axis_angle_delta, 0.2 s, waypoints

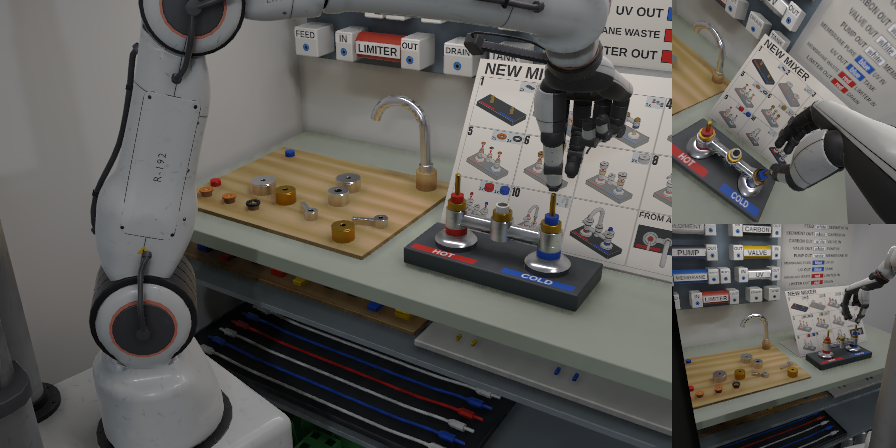R 623 -190 177, 4 2 -100, 94 34 4, 29, tips 22 41 177, 34 92 178, 9 91 178, -14 57 94, -30 56 85. Base. Camera -274 -738 587, 59 68 -43, 74 -67 -4

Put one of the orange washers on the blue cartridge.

position: 0.0 0.0 0.0; rotation: 0.04 -1.00 -0.04 0.1; gripper: 2.8; thumb: -0.1 0.1 -0.1; index: 0.0 0.0 0.0; ring: 0.0 0.0 0.0; little: 0.0 0.0 0.0
base: 0.0 0.0 0.0
